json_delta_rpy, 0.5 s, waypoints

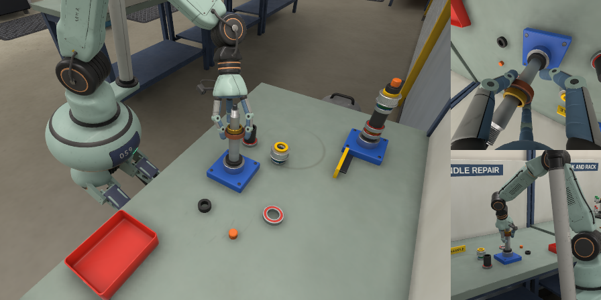R 457 36 149, 27 -42 -87, 50 83 -25, 52, tips 0 -25 152, 30 17 146, -36 23 154. Base. Camera 708 -458 597, -35 64 -68, 88 48 0

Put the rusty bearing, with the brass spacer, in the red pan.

{"arm": {"position": {"x": 4.0, "y": -3.5, "z": 4.7}, "rotation": {"roll": 5.7, "pitch": 4.8, "yaw": -0.3}, "grip": 0.57, "thumb": {"thumb_x": 0.0, "thumb_y": -24.1, "thumb_z": -6.9}, "index": {"index_x": 20.3, "index_y": 11.7, "index_z": 0.0}, "middle": {"middle_x": -7.6, "middle_y": 2.5, "middle_z": -7.1}}}
